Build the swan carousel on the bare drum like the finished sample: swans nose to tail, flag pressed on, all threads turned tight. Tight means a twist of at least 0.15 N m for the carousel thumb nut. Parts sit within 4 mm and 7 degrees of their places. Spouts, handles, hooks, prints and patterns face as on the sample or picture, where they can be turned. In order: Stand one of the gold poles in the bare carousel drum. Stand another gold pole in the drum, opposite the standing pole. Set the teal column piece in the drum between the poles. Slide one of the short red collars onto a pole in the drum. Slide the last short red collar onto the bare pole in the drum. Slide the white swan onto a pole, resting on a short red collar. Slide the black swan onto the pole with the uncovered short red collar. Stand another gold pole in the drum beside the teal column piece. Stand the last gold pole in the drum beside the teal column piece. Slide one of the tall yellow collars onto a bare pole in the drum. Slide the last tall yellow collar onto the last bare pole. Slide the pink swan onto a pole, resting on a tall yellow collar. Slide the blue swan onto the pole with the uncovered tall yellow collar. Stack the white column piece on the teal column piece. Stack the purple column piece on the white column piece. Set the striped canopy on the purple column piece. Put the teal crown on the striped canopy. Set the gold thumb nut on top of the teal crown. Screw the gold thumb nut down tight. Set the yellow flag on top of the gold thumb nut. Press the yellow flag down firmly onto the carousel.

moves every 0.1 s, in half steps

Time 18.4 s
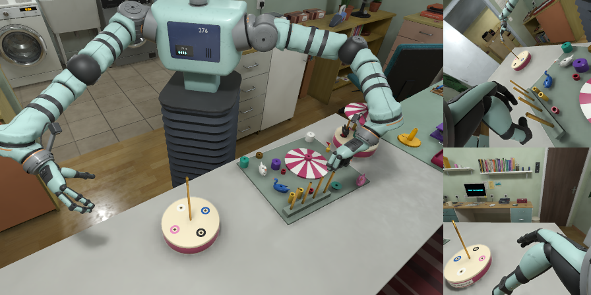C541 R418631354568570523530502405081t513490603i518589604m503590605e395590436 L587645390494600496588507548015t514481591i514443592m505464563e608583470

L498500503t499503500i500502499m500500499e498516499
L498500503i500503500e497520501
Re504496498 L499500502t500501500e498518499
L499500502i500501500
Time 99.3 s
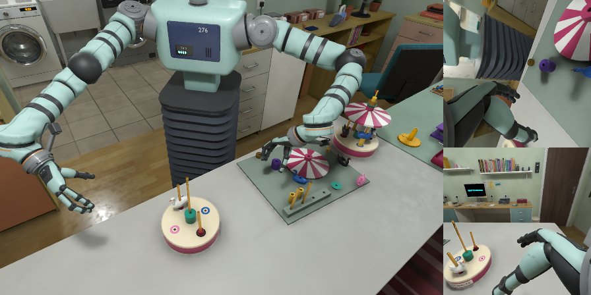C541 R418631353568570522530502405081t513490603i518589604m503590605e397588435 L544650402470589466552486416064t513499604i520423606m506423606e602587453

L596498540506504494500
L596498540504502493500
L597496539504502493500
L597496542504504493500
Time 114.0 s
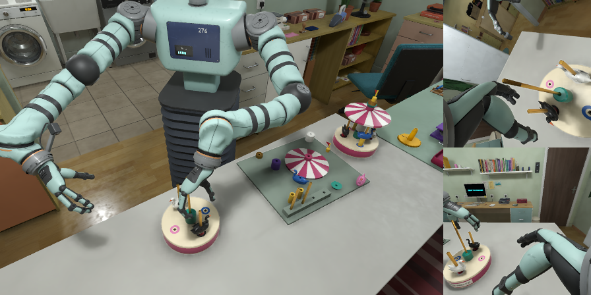C541 R418631353568570523530502405081t513490603i518589604m503590605e395590436 L486640350525595483578490562061t513500605i519420605m505432603e552599415

Lt500511499i494490499m500535467
Lt500509498i495493498m501525463
Lm501511477
hold
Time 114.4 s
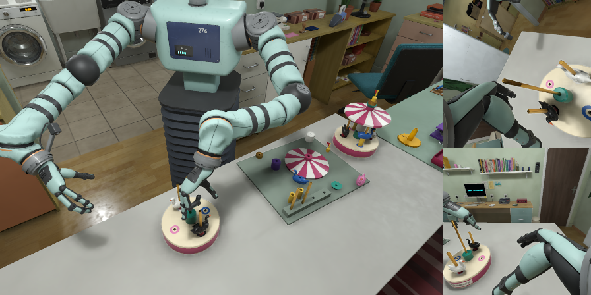C541 R418631353568570523530502405081t513490603i518589604m503590605e395590436 L486640350525595483578490562059t513510603i513414605m505463566e552599415

Lm500500495
hold
Lt500494501i500502500m500500497
L505488503500498500500t500490499i499507497
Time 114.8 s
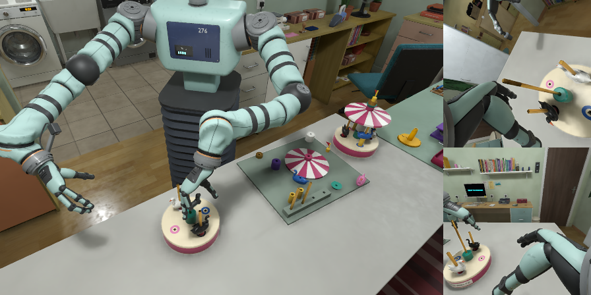C541 R418631353568570523530502405081t513490603i518589604m503590605e395590436 L486640350525595483578490562055t513508604i513417606m505463562e552599415

L511478505500494500500t500486495i500511491
L530480513501484503500t500486488i500509490
L551488520503474507500t500489488i500509488
L565494525502468508500t500489491i500509492
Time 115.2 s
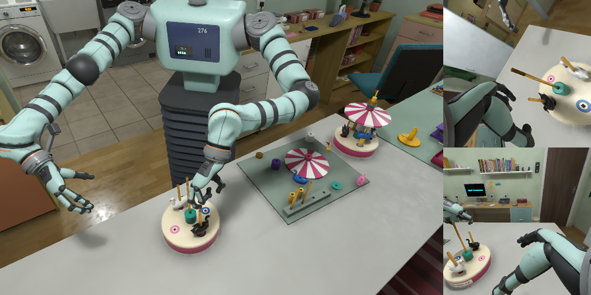C541 R418631353568570523530502405081t513490603i518589604m503590605e395590436 L494637353524596487568492573032t513491593i513430594m505464562e558598417

L571498526502464508500t501490496i501510496
L574498526502464508500t501490499i501509499
L574498526502464508500t501489500i501511500
L574496526502462508500t500500499i500501499m500500499
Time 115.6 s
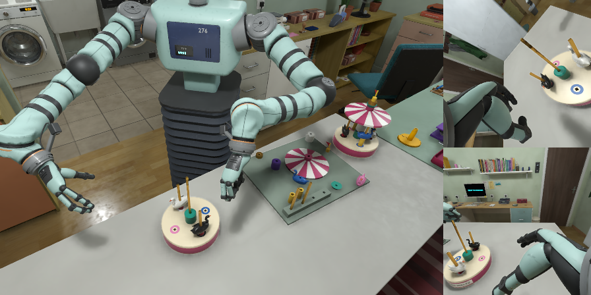C541 R418631353568570523530502405081t513490603i518589604m503590605e395590436 L510637358520598494546496589014t514480591i514442592m505464562e571598423

L573496528500462507500t499505500i500501500m500500501
L573498528499464509500t500502500i500503500m500500501
L573498528499464509500t501494500m500500501
L573496528497464508500t500499499i500502499m500500499
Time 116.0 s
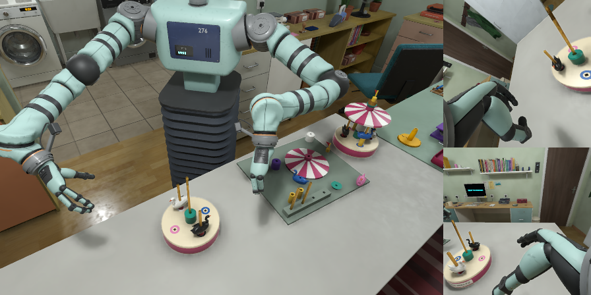C541 R418631353568570523530502405081t513490603i518589604m503590605e395590436 L526637364514599498519500598013t514480591i514445592m505464563e583596432

L573498528498462506500t500500499i500501500m500500499
L573498528498462506500t500497500i500501500
L573496528496464507500t500497500e539474538
Re503498499 L573496528496464507500t501496500
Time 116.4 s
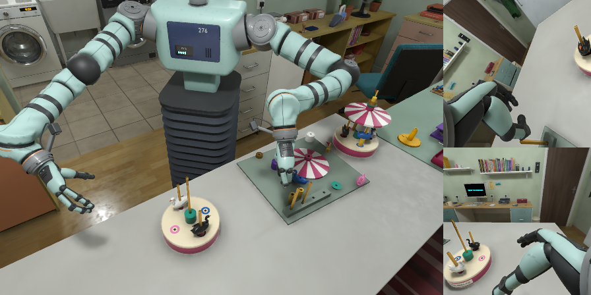C541 R418631353568570523530502405081t513490603i518589604m503590605e396589436 L543637370509600498491503600011t514478590i514445592m505464562e594591441

L573496528496464507500t501500500i500502500
L573498528496464507500t500500499i500502499m500500499
L572498529494464506500t500498500i500500499m500500501
L569508527495464504500t500498500i500501499m500499500
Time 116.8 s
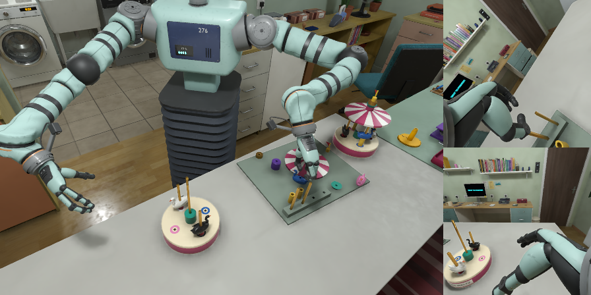C541 R418631353568570523530502405081t513490603i518589604m503590605e395590436 L559637376505600496464506593009t514477590i515446591m505464562e601585451

L563520525495468504500t500499500m500500499
L544530517496478502500i500499501m500500501
L522536510497488501500i500499501m500500501
L508526506
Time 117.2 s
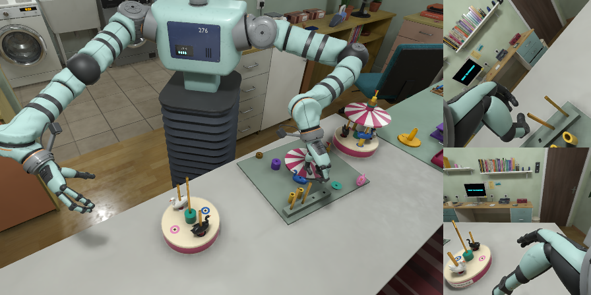C541 R418631354568570523530502405081t513490603i518589604m503590605e395590436 L567645379503600494451507587009t514476590i515446592m505464562e604584456

Lt500499501
hold
hold
hold
L498502503
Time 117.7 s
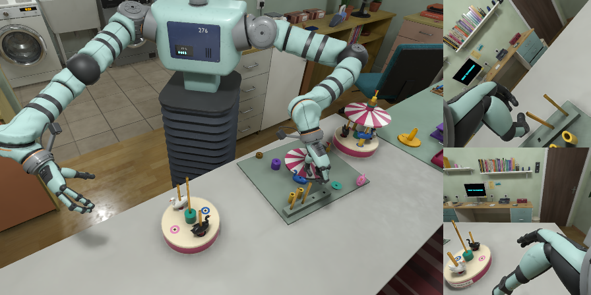C541 R418631353568570523530502405081t513490603i518589604m503590605e395590436 L567645379504600494451507587008t514475591i515446592m505463562e604585456

L497512501
L497524501
L499530502t500498500i500503500
L498526503498498499500t500496500i500505500
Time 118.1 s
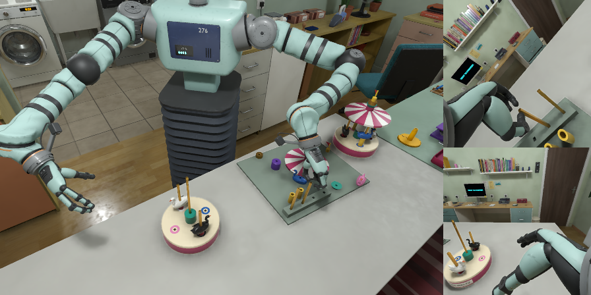C541 R418631353568570523530502405081t513490603i518589604m503590605e395590436 L567651379504600494450507587007t514474591i515447592m505463562e603589456

L498516503
L499508502500500500500i501505500
Li501505500
Lt500499500i501505500
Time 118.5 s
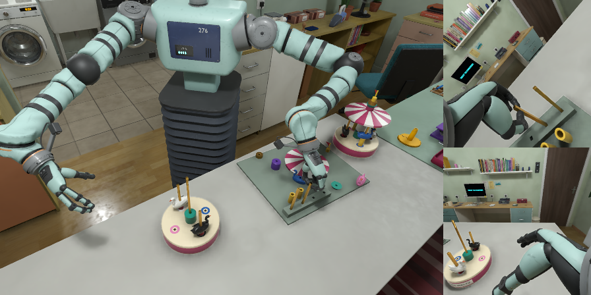C541 R418631353568570523530502405081t513490603i518589604m503590605e395589436 L567654379504600494450507586001t515471591i516453592m505463562e602591456

Lt500497500i500505500
Lt500496499i500505499
Lt500499498i500502498
L499494504t501497497i501503497m500500497
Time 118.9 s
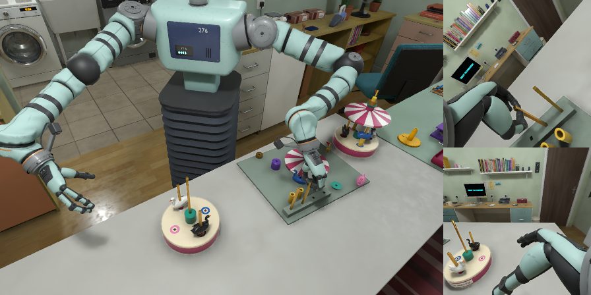C541 R418631353568570523530502405081t513490603i518589604m503590605e395589436 L567654379504600494450507586000t514471591i516455592m505463562e602591456

L499484504
L499470502t501495498i501504498
L497446501m500500497
L492432504t500496499
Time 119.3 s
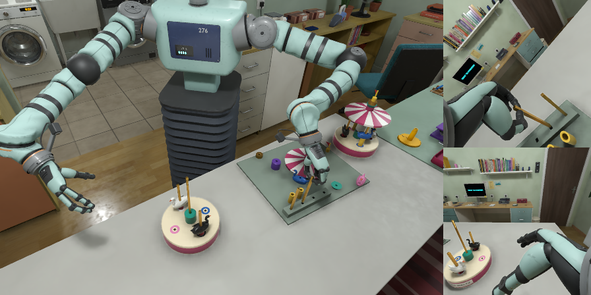C541 R418631353568570523530502405081t513490603i518589604m503590605e395590436 L567645379504600493450508586000t515470590i516455591m505463559e603587456

L474446514m500500497
L452468521500498500500
L426486527500496500500m500500497
L408494532500494500500
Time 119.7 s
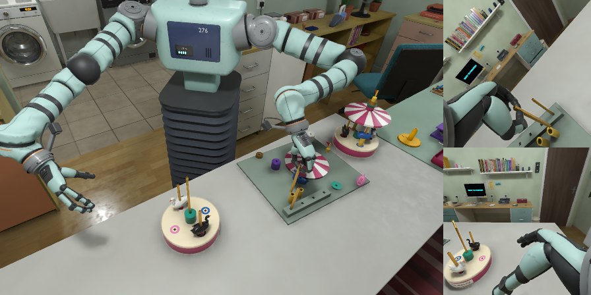C541 R418631354567570523530502405081t513490603i518589604m503590605e395589436 L554640383504600493448508585000t514470590i516455592m505463556e601587452

L403496529500494500500e456550444
L402496523500496500500
L402496516500496500500
L405496508500496500500
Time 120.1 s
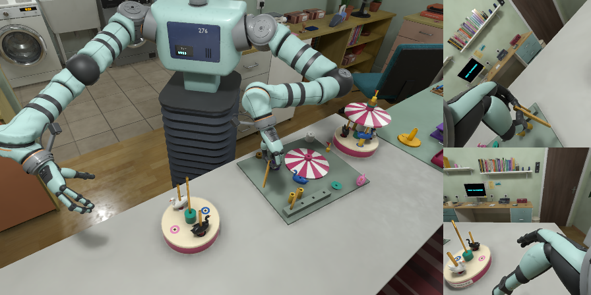C541 R418631353567570523530502405081t513490603i518589604m503590605e395590436 L533640387504600493445508583000t514470590i516455592m505463555e590598439

L406496500500494500500
L409498489
L409498477500496500500e413498436
L410496468500494500500e412470434
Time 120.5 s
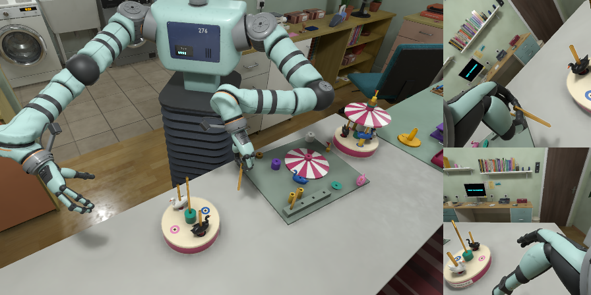C541 R418631353567570522530502405081t513490603i518589604m503590605e395590436 L513640383505600494442508581000t514470590i516455592m505463555e572601425

L411494460500494500500e411468442
L415494455
L419496452499496502500
L428498456499496502500
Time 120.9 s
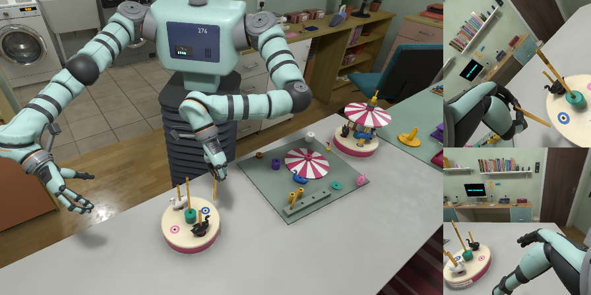C541 R418631353568570522530502405081t513490603i518589604m503590605e395590436 L494640372505600494439508579000t514470590i516455592m505463555e552597415

L451508469499498502500
L475516483
L493512493
hold
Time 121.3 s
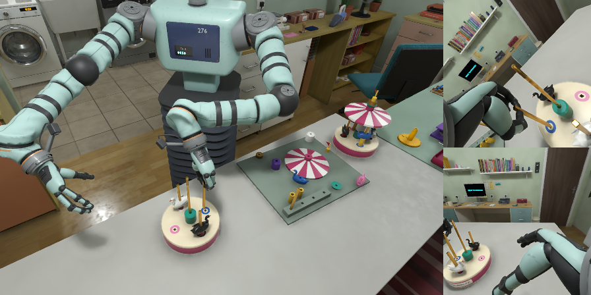C541 R418631353568570523530502405081t513490603i518589604m503590605e395590436 L489643368505600494438508578000t514470590i516455592m505463555e543600414

L502498504499500502500
hold
L502498504500498500500
L502500501498490499500
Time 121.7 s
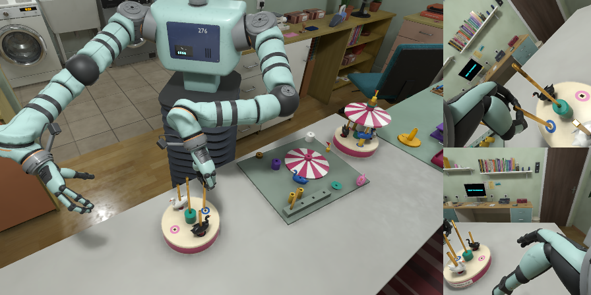C541 R418631353568570523530502405081t513490603i518589604m503590605e395590436 L489643368505600494437508577000t514470590i516455592m505463555e543600414

L502502501498482496500
L501504503499486497500
L501506503498492499500
L502510504
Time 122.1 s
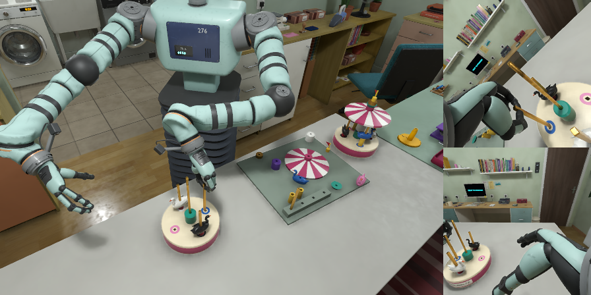C541 R418631353568570523530502405081t513490603i518589604m503590605e395590436 L489645368507600493430510571000t514470590i516455592m505463555e540600414

L502514504
L501516503
L501518503
L501516503
